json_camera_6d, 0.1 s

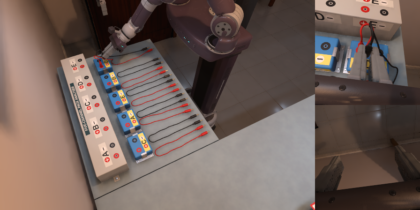R -337 -589 1266, 0 54 84, 44 76 -49, 94. L -273 -262 1083, -75 59 30, -40 -76 51, 11. Base. Camera 870, 0 -54 -84
{"right": {"position": [-0.337, -0.589, 1.266], "rotation": [0.900, -0.364, 0.239, 0.435, 0.756, -0.488], "gripper": 0.094}, "left": {"position": [-0.273, -0.262, 1.083], "rotation": [-0.531, -0.258, -0.807, -0.399, -0.764, 0.507], "gripper": 0.011}, "base": [0.000, 0.000, 0.000]}

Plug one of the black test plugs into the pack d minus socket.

{"right": {"position": [-0.337, -0.589, 1.266], "rotation": [0.900, -0.364, 0.239, 0.435, 0.757, -0.488], "gripper": 0.094}, "left": {"position": [-0.297, -0.269, 1.099], "rotation": [-0.518, -0.240, -0.821, -0.439, -0.749, 0.496], "gripper": 0.000}, "base": [0.000, 0.000, 0.000]}
